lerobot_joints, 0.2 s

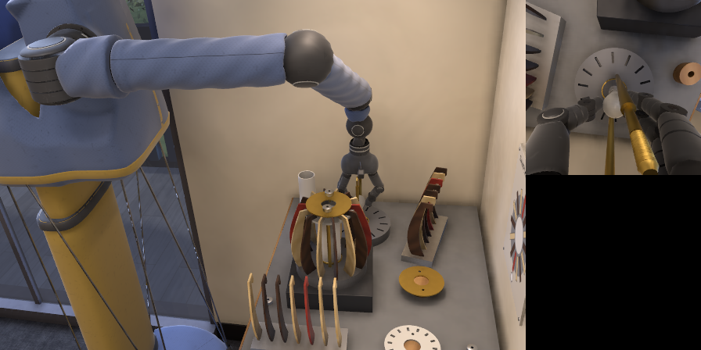R joints 92 1 -124 83 -57 6 -7, 747 130 113, 0 0 -100, -100 0 0, 30, tips 0 -27 176, 15 26 178, -15 25 178. Torso joints 900. Base. Camera 760 -1311 1071, -18 84 -51, 98 16 -10
{"j1.pos": 92.0, "j2.pos": 1.1, "j3.pos": -123.9, "j4.pos": 83.4, "j5.pos": -56.6, "j6.pos": 5.5, "j7.pos": -6.6, "grip.pos": 20, "thumb_x.pos": 0.0, "thumb_y.pos": -27.0, "thumb_z.pos": 176.1, "index_x.pos": 15.2, "index_y.pos": 26.2, "index_z.pos": 177.9, "middle_x.pos": -15.2, "middle_y.pos": 25.2, "middle_z.pos": 177.9, "t1.pos": 899.8, "forward.pos": 0.0, "left.pos": 0.0, "turn_left.pos": 0.0}

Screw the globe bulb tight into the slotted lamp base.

{"j1.pos": 90.0, "j2.pos": 2.5, "j3.pos": -120.4, "j4.pos": 83.2, "j5.pos": -59.8, "j6.pos": 3.2, "j7.pos": 11.8, "grip.pos": 8, "thumb_x.pos": 0.0, "thumb_y.pos": -16.7, "thumb_z.pos": 172.6, "index_x.pos": 15.2, "index_y.pos": 18.5, "index_z.pos": 175.4, "middle_x.pos": -15.2, "middle_y.pos": 17.8, "middle_z.pos": 175.4, "t1.pos": 899.0, "forward.pos": -0.1, "left.pos": 0.2, "turn_left.pos": 0.0}
